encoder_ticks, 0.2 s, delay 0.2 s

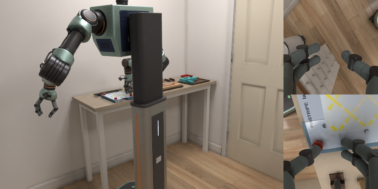R joints -1 30 94 31 -93 23, 406 -401 51, -1 0 -100, 94 -35 -1, 33, tips 0 -25 144, 12 25 146, -12 25 146. L joints -37 50 132 23 -76 72, 306 374 112, 26 14 -96, -74 -60 -29, 35, tips 0 27 146, 12 -26 147, -12 -25 146. Torso joints 824. Base. Camera -924 1014 539, 63 -74 -26, -77 -64 -3
2036,2394,3117,2396,987,2304,33,0,-25,144,12,25,146,-12,25,146,1632,2616,3552,2308,1178,2868,35,0,27,146,12,-26,147,-12,-25,146,824,0,0,2048

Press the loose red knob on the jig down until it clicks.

2031,2381,3094,2382,1020,2295,35,0,-26,146,12,25,146,-12,25,146,1641,2605,3554,2306,1164,2859,35,0,27,146,12,-25,147,-12,-25,146,823,0,0,2048
